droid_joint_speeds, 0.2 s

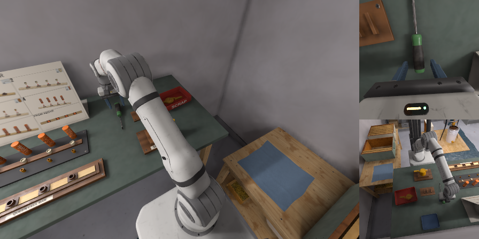R joints -11 43 71 0 66 17, 699 122 32, 0 0 -100, 10 99 0, 60. Torso joints 390. Camera -7 107 562, 59 -33 -73, -49 -87 0

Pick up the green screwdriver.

[0.00, 0.04, 0.07, 0.00, -0.12, 0.00, 0.46, 0.000]
